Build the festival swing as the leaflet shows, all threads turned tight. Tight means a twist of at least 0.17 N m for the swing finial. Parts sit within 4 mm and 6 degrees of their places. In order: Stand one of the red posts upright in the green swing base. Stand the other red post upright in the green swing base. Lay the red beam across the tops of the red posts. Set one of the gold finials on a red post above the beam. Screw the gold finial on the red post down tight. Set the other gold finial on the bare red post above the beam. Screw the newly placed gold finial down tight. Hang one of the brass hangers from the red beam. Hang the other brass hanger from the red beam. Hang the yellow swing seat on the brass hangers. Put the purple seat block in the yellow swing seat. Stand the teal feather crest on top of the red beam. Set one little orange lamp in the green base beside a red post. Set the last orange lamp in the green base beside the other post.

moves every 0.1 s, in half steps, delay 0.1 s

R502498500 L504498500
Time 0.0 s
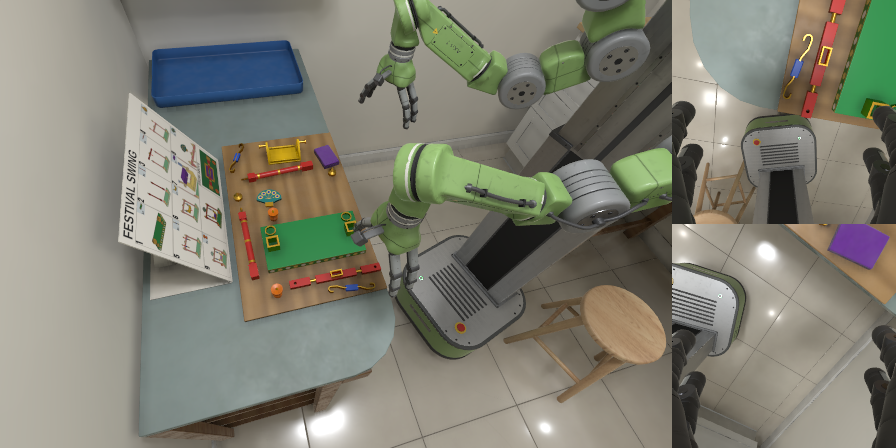C556 R545647446500600500422500563126t518426647i518574647m482574647r482426647e616612433 L534647333496600501457497590126t518574647i518426647m482426647r482574647e611603341

R497494488500496502500
R488488471498492504500
R475480449498486504500e486482497 Le498500500
R466474430496482506500e476478496 L502498498
R461472420495478508500e469488492
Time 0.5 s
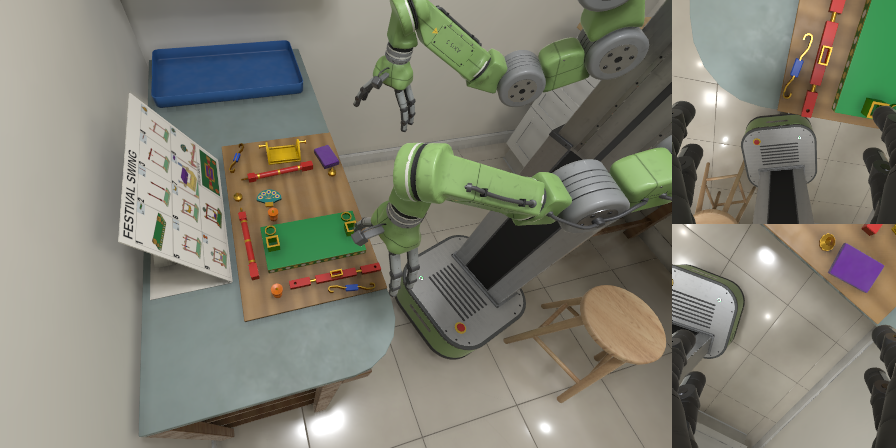C556 R541644438498600499417499556126t518426647i518574647m482574647r482426647e615610433 L534647333496600501457497590126t518574647i518426647m482426647r482574647e611603341

R457470417497478510500e463494490
R457468417497478510500
R457468417495476510500
R459468416495476510500
R459466414497476510500
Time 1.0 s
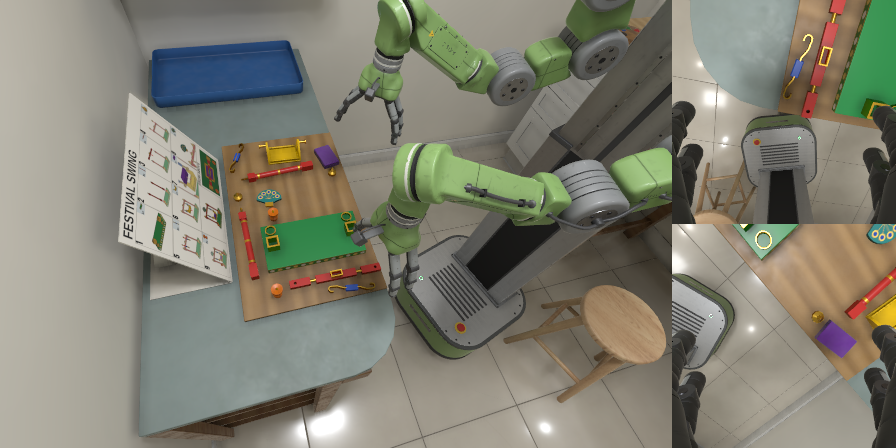C556 R528636415490599494407493537126t518426647i518574647m482574647r482426647e605607430 L534647333496600501457497590126t518574647i518426647m482426647r482574647e611603341

R457468415497478510500
R457468417497478512500
R457468417499476512500
R457466417499476512500
R457466417499478512500e451482461
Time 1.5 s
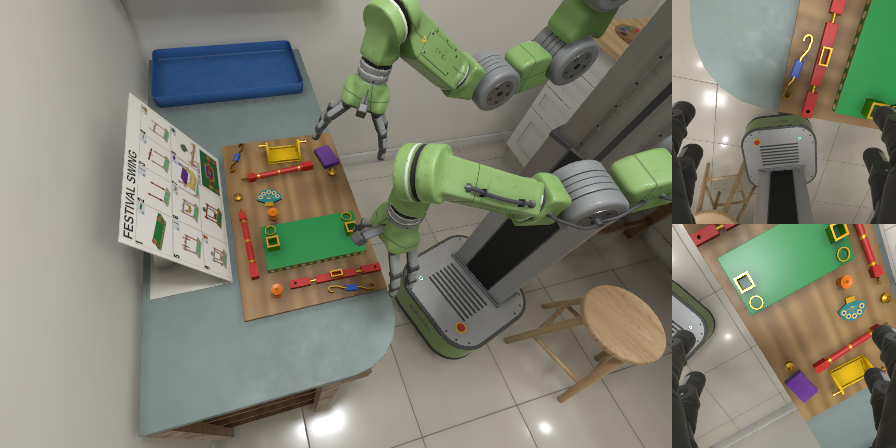C556 R515628392483598490403485516126t518426647i518574647m482574647r482426647e591605421 L534647333496600501457497590126t518574647i518426647m482426647r482574647e611603341

R457468417499478512500e455478461
R457468417499478512500
R459468416499478514500
R459468418499478514500
R459468420499478512500
